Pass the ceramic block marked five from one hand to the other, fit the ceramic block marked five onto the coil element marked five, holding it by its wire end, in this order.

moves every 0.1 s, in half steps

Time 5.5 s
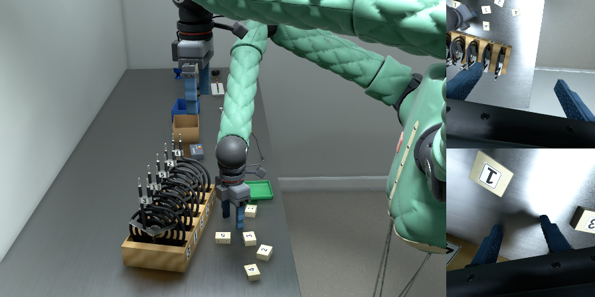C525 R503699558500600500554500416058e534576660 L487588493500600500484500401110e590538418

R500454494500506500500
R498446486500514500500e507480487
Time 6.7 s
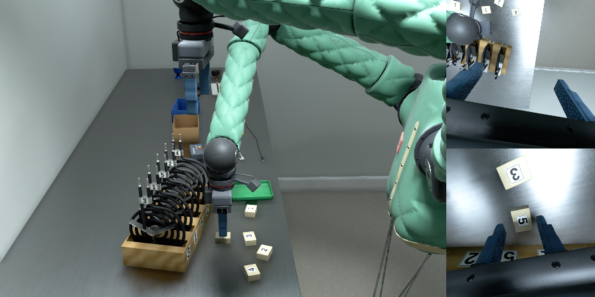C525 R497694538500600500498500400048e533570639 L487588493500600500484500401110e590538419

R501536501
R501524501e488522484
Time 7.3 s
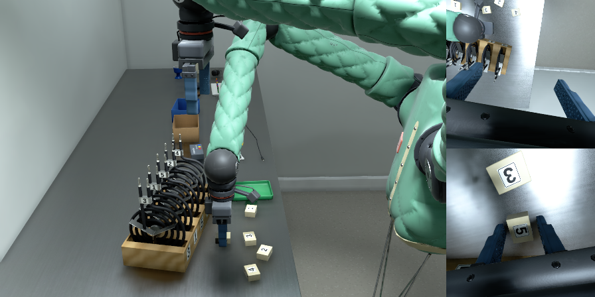C525 R497700537500600500497500400048e531573636 L487587493500600500484500401110e590538419

hold
hold
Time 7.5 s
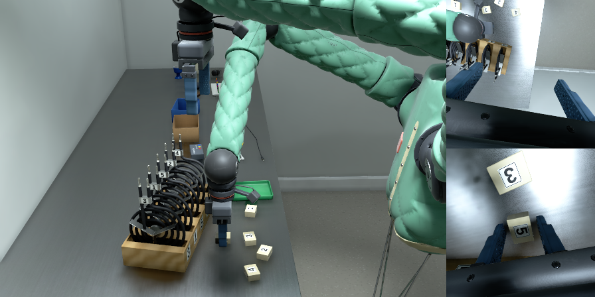C525 R497700538500600500497500400048e531573636 L487588493500600500484500401110e590538419

R501496501500500500460
R503496500500500500460
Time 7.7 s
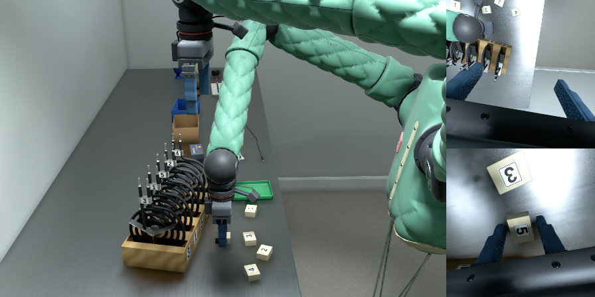C525 R497700538500600500497500400048e531573637 L487588493500600500484500401110e590538419

R503496500500500500460
R501498501500500500469
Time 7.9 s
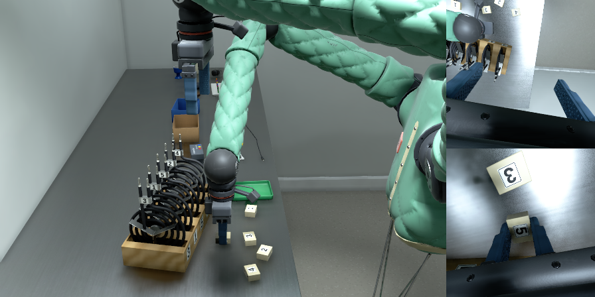C525 R497700537500600500497500400029e531573636 L487588493500600500484500401110e590538419

hold
R503498503
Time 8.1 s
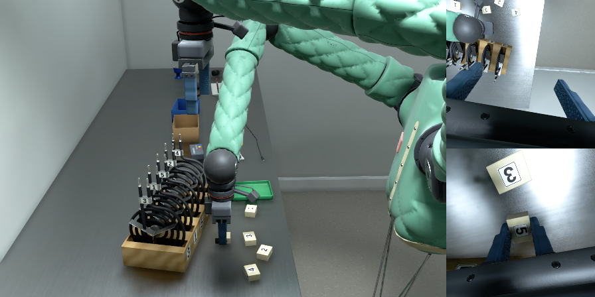C525 R497700537500600500497500400029e531573636 L487588493500600500484500401110e590538419

R504490502 L503500506501502501460
R503480500499500501500 L504504510503506503460e476522489
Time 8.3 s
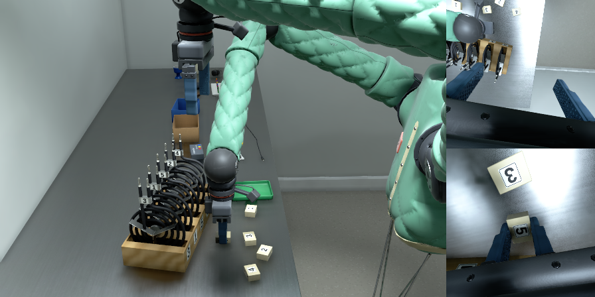C525 R497699537500600500497500400029e531573637 L487588494499600501482501402096e590538418

R501458499493500501500 L507508516504514504460e467538476
R501434499489500500500 L508514520505520506479e467542474
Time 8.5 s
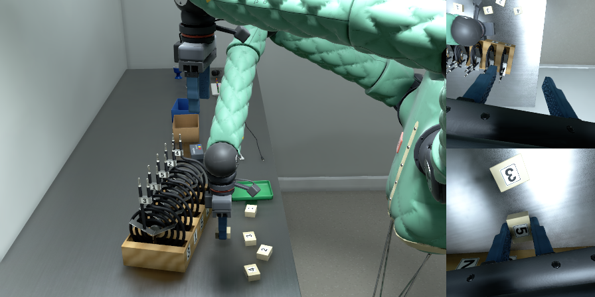C525 R497694537500600496497496400029e532571639 L487589495498600503476502403070e588542415

R503414500480498499500 L509518527507524507500e471538478
R503408500472496499500 L512522533508530509500e475534479
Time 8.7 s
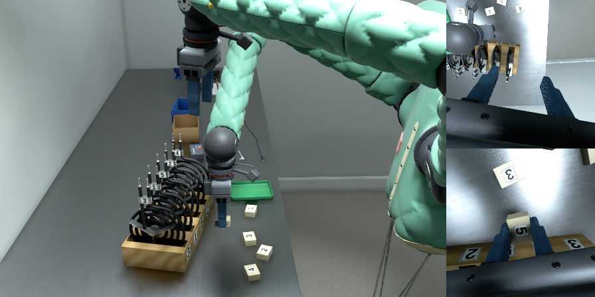C525 R497684537500599488498488401029e535569646 L488592498495600506467504406064e586546413

R501414501466496499500 L513524537510532510500
R503420500463496499500 L510526537512532510500
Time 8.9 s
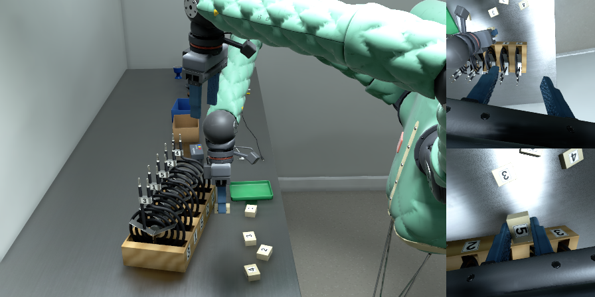C525 R497675537501597475499475403029e536569657 L489595502492599511455506411064e585549410

R504430499463496499500e505546584 L509526536511532509500
R501430499463496499500e506548579 L510526534511534509500
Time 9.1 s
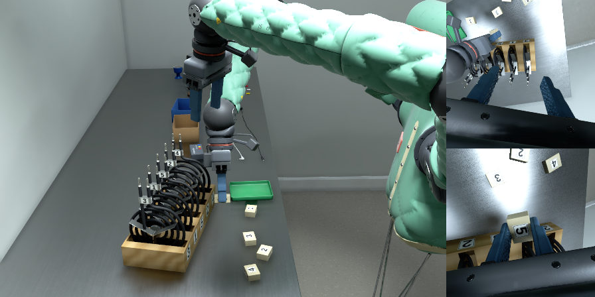C525 R497667536501592462501462408029e538573667 L490599506490598516443508418064e584553408

R501428499463496499500 L512526533511534509500
R503426500463496499500 L513524534512532510500
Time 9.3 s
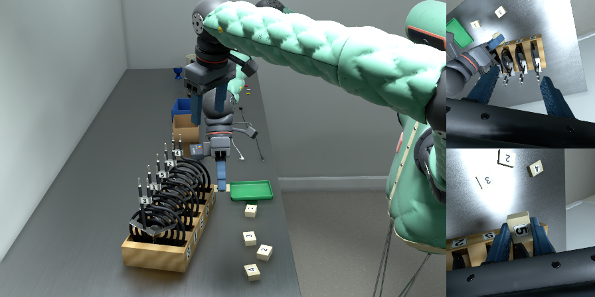C525 R497660536502586450502450414029e539577676 L491602510489597521433509426064e582556405

R504426502463496499500 L513526537512532510500
R504426502463496499500e502570564 L513524537510534510500
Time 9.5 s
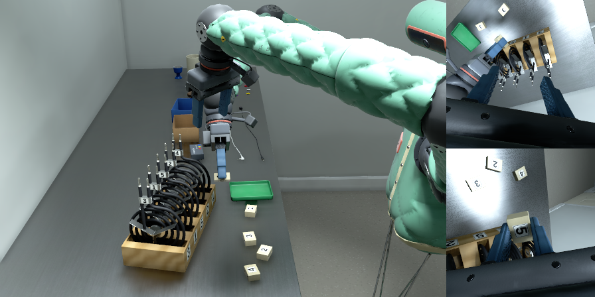C525 R497652536504579438503438421029e541584684 L492605514489596527424509436064e581560403

R503426503463496499500e501572554 L512524536510534510500
R504426502463496499500e500578550 L514524536511532509500
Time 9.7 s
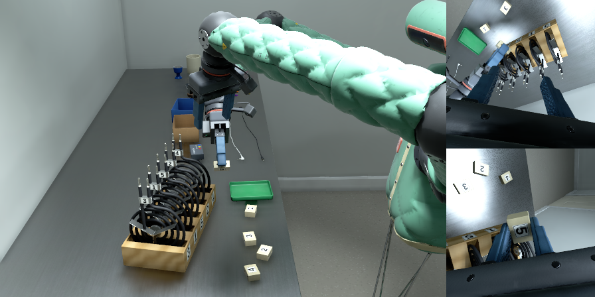C525 R497644537505570428504428430029e542590691 L493608518489594532416508446064e579563402

R503428500463496499500e497582541 L514528536512532510500
R503434500468496498500 L513526537512534510500
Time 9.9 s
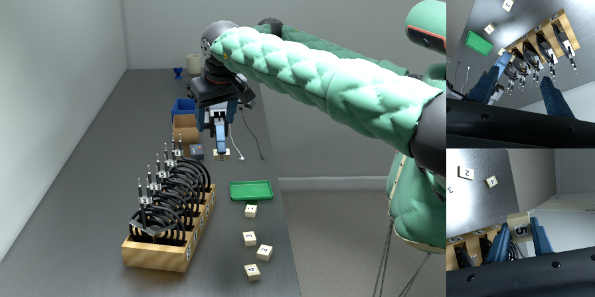C525 R497636536506560420504420440029e542597696 L494611521489592537410507458064e577567401

R504448502475498499500 L513524534511534509500
R504464502483498499500 L514524536511532509500
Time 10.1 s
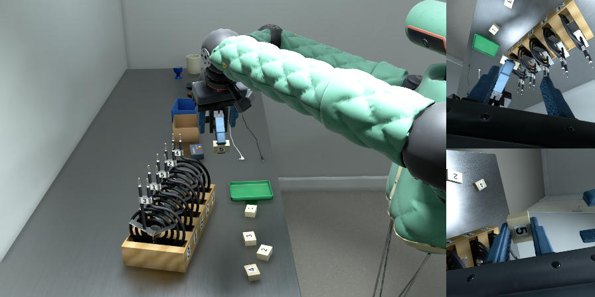C525 R497631537507553415504415447029e543603699 L495614525491590542405505470064e575570400

R504478502489498500500 L515522533511530509500
L512518527508526509500
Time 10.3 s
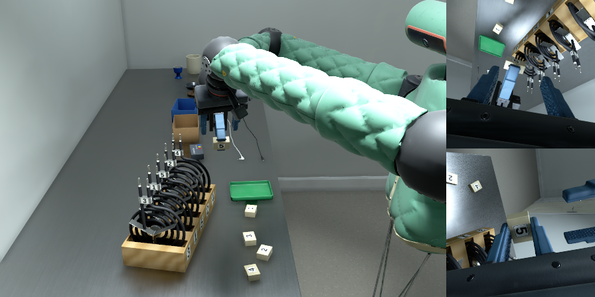C525 R497630537508550414504413450029e542606700 L496617529493588546402503481064e573572399

L511516523507520507500
L509510519507516504500
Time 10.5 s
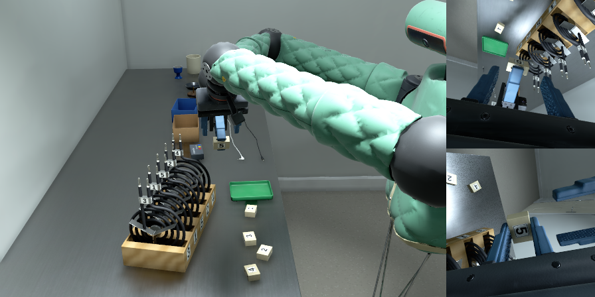C525 R497630537508550414504413450029e542606700 L497619531495587549401501488064e571574399

L505504511504510502500
hold
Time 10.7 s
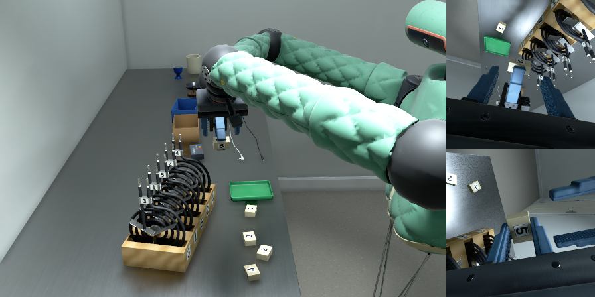C525 R497630536508550414504413450029e542606700 L497619532496586550400500491064e570575399

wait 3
L504496502
L506494503
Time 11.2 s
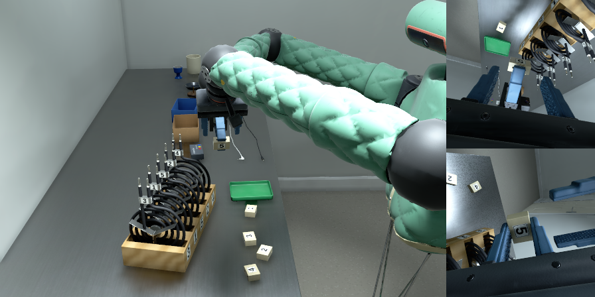C525 R497630537508550414504413450029e542606700 L497619532496586550400500491064e570575399

hold
L506496503
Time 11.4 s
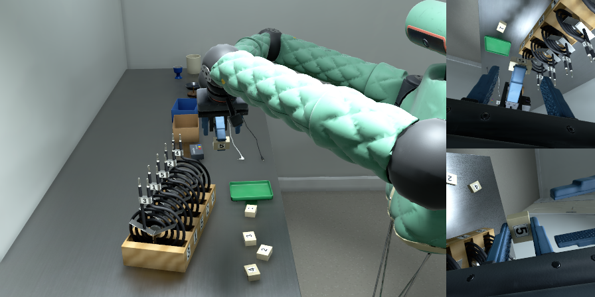C525 R497630537508550414504413450029e542606700 L497619532496586550400500491064e570575399

hold
hold
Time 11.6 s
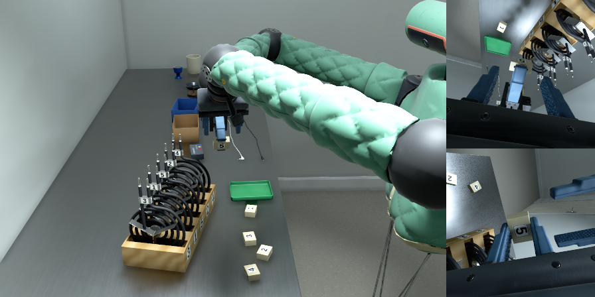C525 R497630537508550414504413450029e542606700 L498619532496586550400500491064e571575399

L501508507
L501520516
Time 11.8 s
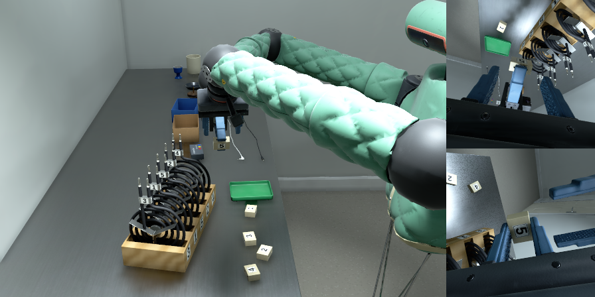C525 R497630536508550414504413450029e542606700 L498620532496586550400500491064e570575400

L501528521
L501534524
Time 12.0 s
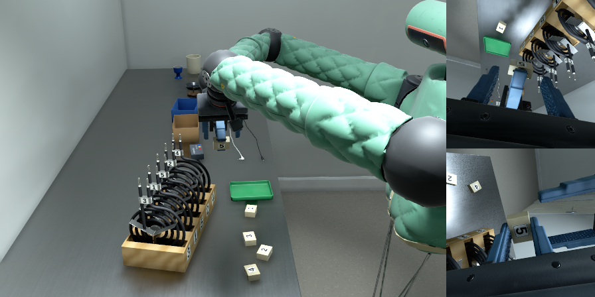C525 R497630536508550414504413450029e542606700 L497624534496586550400501491064e568575401

L501530521
L502522517
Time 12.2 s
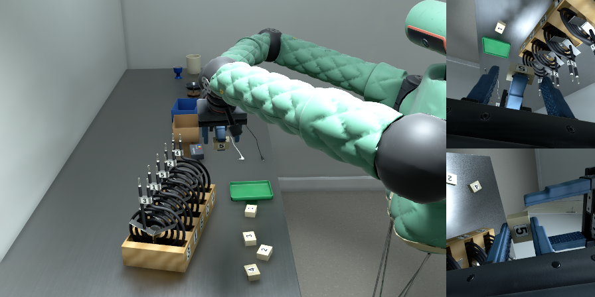C525 R497630537508550414504413450029e542606700 L497627537496586550400501491064e567574402

L504510510
hold
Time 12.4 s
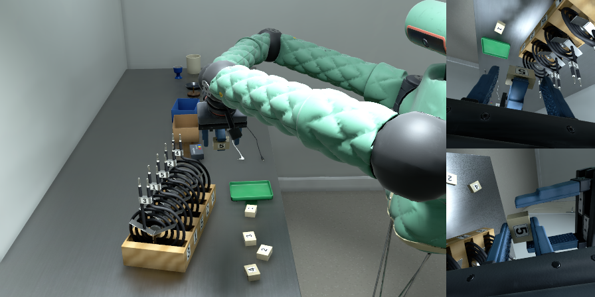C525 R497630537508550414504413450029e542606700 L497629538496586550400500491064e566574403

hold
L503496500500500500460
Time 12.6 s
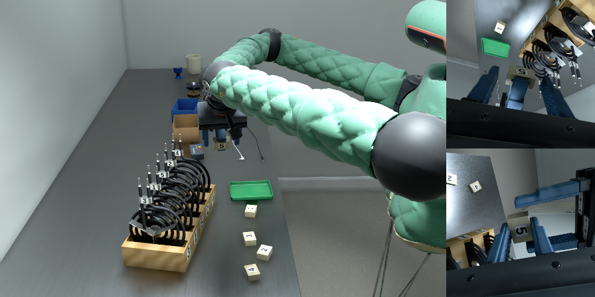C525 R497630536508550414504413450029e542606700 L497629538496586550400500491064e566574403

L501498501500500500460
L503498503500500500460
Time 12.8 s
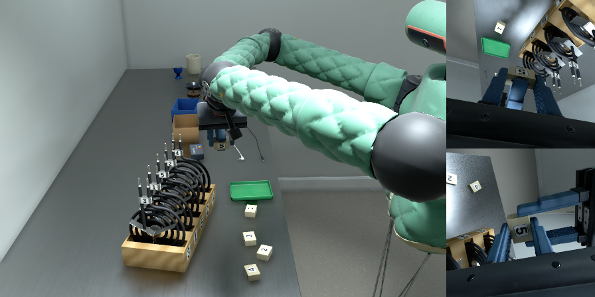C525 R497630537508550414504413450029e542606700 L497629538496586550400501491039e566574403

L503496503499500501460
hold
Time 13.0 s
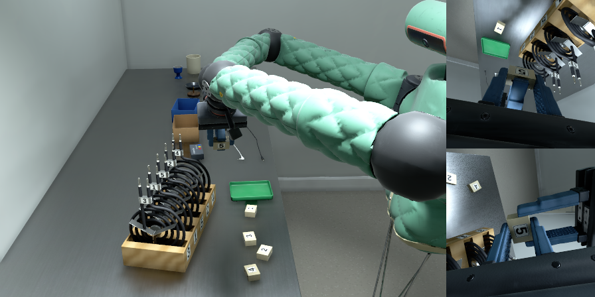C525 R497630537507550413505413451029e542606700 L497629538496587550400500491039e566574403

hold
R504498502501500499523
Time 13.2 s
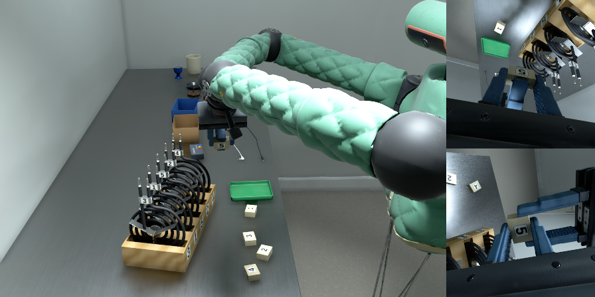C525 R497630537507550414504413451029e542606700 L497629538496587550400500491039e566574403

hold
R503498500500500500500
